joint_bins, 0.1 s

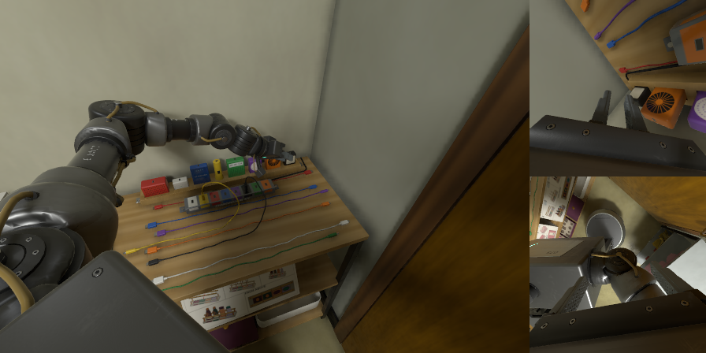R joints 24 145 48 129 -70 96 156, 136 -266 547, -12 8 -99, 18 -98 -10, 110. L joints 82 55 -102 85 -18 -4 -54, 713 357 120, 71 -36 -60, 4 88 -47, 25. Torso joints 706. Base. Head 34 42. Camera 120 47 629, 62 42 -67, 56 -83 0

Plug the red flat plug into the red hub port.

128 128 128 128 128 128 128 255 126 123 123 121 139 129 100 58 128 128 128 128 128 128
